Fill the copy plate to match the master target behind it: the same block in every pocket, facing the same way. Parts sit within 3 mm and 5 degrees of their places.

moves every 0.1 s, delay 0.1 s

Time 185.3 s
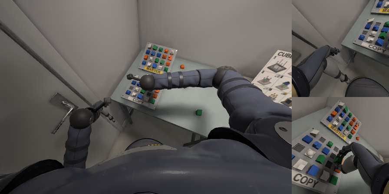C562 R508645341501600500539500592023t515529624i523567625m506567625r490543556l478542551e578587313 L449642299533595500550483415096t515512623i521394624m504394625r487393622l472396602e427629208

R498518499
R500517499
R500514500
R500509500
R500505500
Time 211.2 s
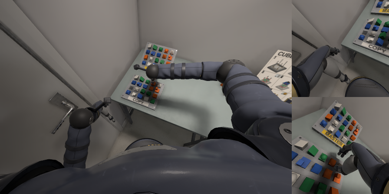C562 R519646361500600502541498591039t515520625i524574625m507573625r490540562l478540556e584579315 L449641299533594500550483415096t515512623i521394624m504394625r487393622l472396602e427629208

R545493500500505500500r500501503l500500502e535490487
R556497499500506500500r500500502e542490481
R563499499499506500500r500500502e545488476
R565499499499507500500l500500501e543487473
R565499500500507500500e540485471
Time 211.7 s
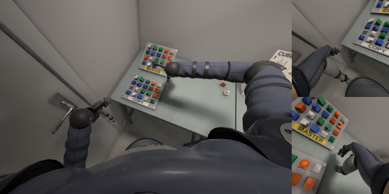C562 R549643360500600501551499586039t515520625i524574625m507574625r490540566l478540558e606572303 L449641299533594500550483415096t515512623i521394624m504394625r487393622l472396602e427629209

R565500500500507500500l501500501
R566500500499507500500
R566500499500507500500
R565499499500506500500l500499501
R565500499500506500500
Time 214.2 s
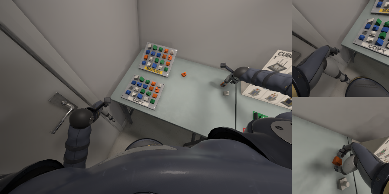C562 R645659358500600500576500566032t515524625i524571625m507570625r490540566l479539560e628564275 L449641299533595500550483415096t515512623i521394624m504394625r487393622l472396602e427629208

R500503500t500505500i500495500m500495500
R500501500t500504500i500495500m500495500
Rt500504499i499498500m500498500
Rt501511497i499496499m499497498r500500498l500501498
Rt501517495i499494498m499494497r500500497l501500497
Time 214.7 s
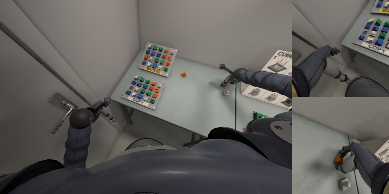C562 R645660358500600500576500565025t515527624i524567626m506567625r490540565l479539559e628564276 L449641299533595500550483415096t515512623i521394624m504394625r487393622l472396602e427629209

R500495500i499493498l501501497
R500488500t501517495i499491497m500491497r500500497l501501497
R500480500r500500497
R499475499r500500497l500500498
R493475499500498500500r500500497l500500498
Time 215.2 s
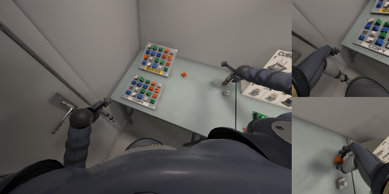C562 R645653358500600500576500565023t515528624i524567625m506566625r490540561l479540555e629562274 L449641299533595500550483415096t515512623i521394624m504394625r487393622l472396602e427629208

R485478499500495500500
R470484499500490500500r500501497l500501498
R456490499500485500500
R445494498499481500500
R438497497499478500500r499501499l500501499e500497502
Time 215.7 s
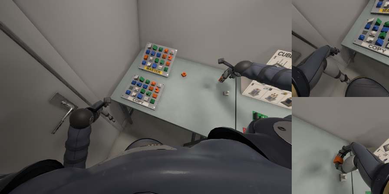C562 R626644357500600500559500581023t515528624i524566625m506566625r491541557l479541552e632557269 L449641299533595500550483415096t515512623i521394624m504394625r487393622l472396602e427629209

R435498497500478501500
R435498497500478501500
R435500496500478500500r500501499
R435500497500478500500
R435500497500478501500
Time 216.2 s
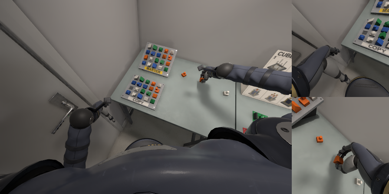C562 R590643356501600500521500598023t515528624i524566625m506566625r490542556l478542551e629560274 L449641299533595500550483415096t515512623i521394624m504394625r487393622l472396602e427629209

R436500497500478501500e488508522
R436500497500477500500e486507525
R435499498500477500500e483509527
R435500497500478501500e480511528
R436500497500478501500e477511529
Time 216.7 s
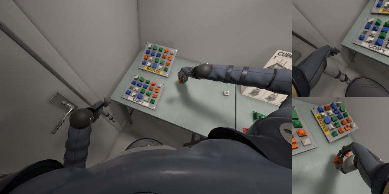C562 R554643355500600500478500598023t515528624i524566625m506566625r490543556l478542551e621565288 L449641299533595500550483415096t515512623i521394624m504394625r487393622l472396602e427629208

R436500497500478500500e474509531
R436499497500478500500e470507532
R435499497500478500500e467505532
R435500497500478501500
R436500497500478501500
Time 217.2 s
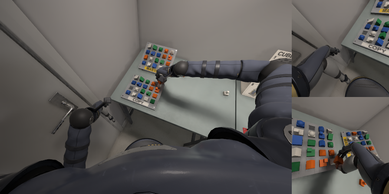C562 R519643354500600500439500580023t515528624i524566625m506566625r490543556l478542551e604569306 L449641299533595500550483415096t515512623i521394624m504394625r487393622l472396602e427629209

R436500497500478500500
R435500497500478500500e451497528
R437500497500479500500
R443501497500481500500
R451502497500483501500
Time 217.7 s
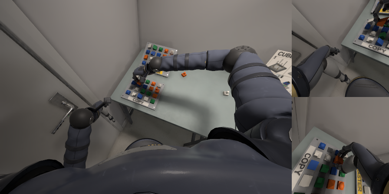C562 R485644353501600500413501549023t515528624i524566625m506566625r490543556l478542551e578568320 L449641299533595500550483415096t515512623i521394624m504394625r487393622l472396602e428629208

R466504499500488501500
R480507500501493501500
R491513499
R498518499500499500500
R500517500e494507499
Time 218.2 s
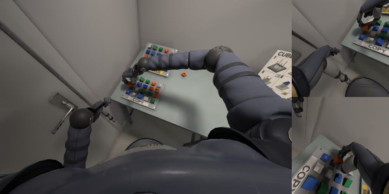C562 R474649353500600500407500538023t515528624i524566625m506566625r490543556l478542551e567571322 L449641299533595500550483415096t515512623i521394624m504394625r487393622l472396602e427629208

R500514501e496504499
R501509500
R501505499
hold
R500500500
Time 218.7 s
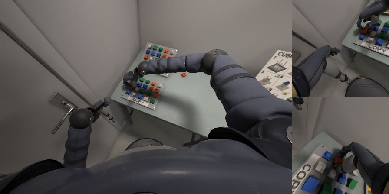C562 R474655353500600500407500537023t515528624i524566625m506566625r490543556l478542551e565574322 L449642299533595500550483415096t515512623i521394624m504394625r487393622l472396602e427629208

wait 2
R501502500501500500500
R502505500501501500500
R502506500
R500506500
R500506500
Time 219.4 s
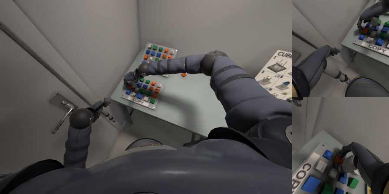C562 R474657353500600501408500538023t515528624i524566625m506566625r490543556l478542551e565575321 L449642299533595500550483415096t515512623i521394624m504394625r487393622l472396602e427629208

R500505500t501513497i499494499m500494498
R499503500t500504499i500498499m500498499
R499501500t500499500i500501500m500501500
R499501500t500498500i500502500m500502500
Rt500497500i500503500m500503500
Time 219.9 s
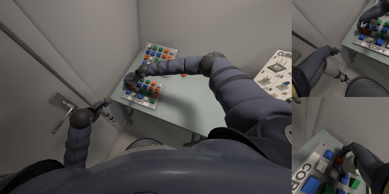C562 R474658353500600501408500538026t515527624i524568625m506567625r490543556l478542551e565576321 L449642299533595500550483415096t515512623i521394624m504394625r487393622l472396602e427629209

Ri500503500m500503500
Rt500498500i500501500
R500500500t500498500
R500495500t501498500i500499500
R500488500t501498500
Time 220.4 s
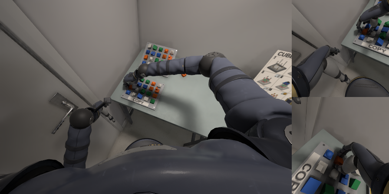C562 R474657353500600501408500538031t515524624i524570625m507571625r490543556l478542551e565576321 L449642299533595500550483415096t515512623i521394624m504394625r487393622l472396602e427629208

R500479501t500498500r500500503l500498502
R502474500t500499500i500501500r500499504l500499503
R507471498r500497504l501498506
R515473495t500496500i500506500m500505500r500498505e520481501
R528484492t500487500i500513500m500513500r500500504l500500503e530485497
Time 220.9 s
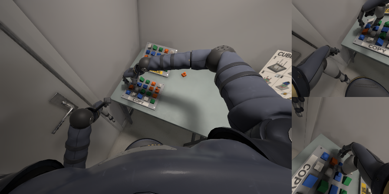C562 R477644352500600501408500538035t515522624i524572625m507572625r490540561l479539557e572568322 L449642299533594500550483415096t515512623i521394624m504394625r487393622l472396602e427629208

R541497489t500480500i500520500m500520500r500501503l500500502e539493491
R552503485t500481500i500518500m500518500r500500502e549495484
R559502483r500500502e553492479
R561501482t500495500l500500501
R561500483r500500501
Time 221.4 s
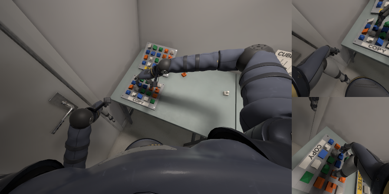C562 R502643345500600501408500538079t515500624i524594625m507594625r490540565l478539559e592565315 L449641299533594500550483415096t515512623i521394624m504394625r487393622l472396602e427629208

R560499483
R560499483
R561497483
R560494483
R554489485499500500500
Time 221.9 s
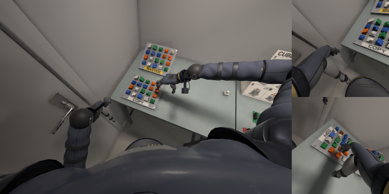C562 R538641334500600501408499538080t515499624i524594625m507594625r490540566l478539559e622558289 L449641299533594500550483415096t515512623i521394624m504394625r487393622l472396602e427629209

R546481487
R532464491
R519452495
R509466498
R502488500
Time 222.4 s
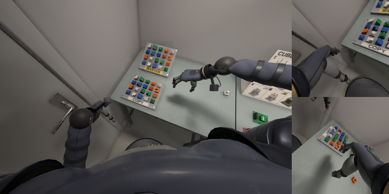C562 R554624329500600501408499538080t515499624i524594625m507594625r490540566l478539559e632552270 L449641299533595500550483415096t515512623i521394624m504394625r487393622l472396602e427629209

hold
hold
hold
hold
hold
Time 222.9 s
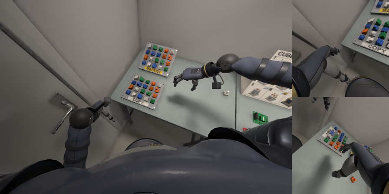C562 R554624329500600500408500538080t515499624i524594625m507594625r490540566l478539559e632552270 L449641299533595500550483415096t515512623i521394624m504394625r487393622l472396602e427629209

hold
R500500500
hold
hold
hold
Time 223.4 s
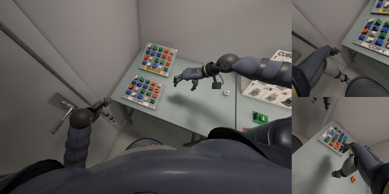C562 R554624329500600500408500538080t515499624i524594625m507594625r490540566l478539559e632552270 L449641299533595500550483415096t515512623i521394624m504394625r487393622l472396602e427629209

hold
hold
hold
hold
hold
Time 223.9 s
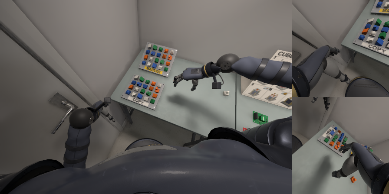C562 R554624329500600500408500538080t515499624i524594625m507594625r490540566l478539559e632552270 L449641299533595500550483415096t515512623i521394624m504394625r487393622l472396602e427629209

done
